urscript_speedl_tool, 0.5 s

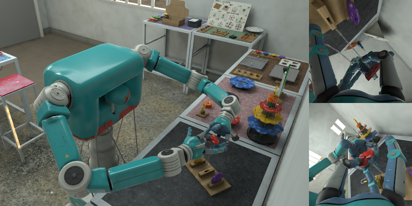R 219 628 758, 71 10 70, -7 99 -8, 0, tips 0 -6 122, 75 0 122, 0 8 123, -83 0 119. L 242 667 767, -49 36 -79, 85 0 -53, 13, tips 0 13 111, 96 0 109, 0 -13 111, -96 0 109. Base. Camera 817, 2 53 85, 100 -3 0

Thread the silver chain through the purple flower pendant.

speedl(in_tool([0.000, 0.000, 0.000, 0.00, 0.00, 0.00]), a=5) # right
rq_move(255) # right
set_thumb([0.000, 0.000, 0.000]) # right
set_index([0.000, 0.000, 0.000]) # right
set_middle([0.000, 0.000, 0.000]) # right
set_ring([0.000, 0.000, 0.000]) # right
speedl(in_tool([0.000, 0.000, 0.000, 0.00, 0.00, 0.00]), a=5) # left
rq_move(229) # left
set_thumb([0.000, 0.000, 0.000]) # left
set_index([0.000, 0.000, 0.000]) # left
set_middle([0.000, 0.000, 0.000]) # left
set_ring([0.000, 0.000, 0.000]) # left
set_base([0.000, 0.000, 0.000])
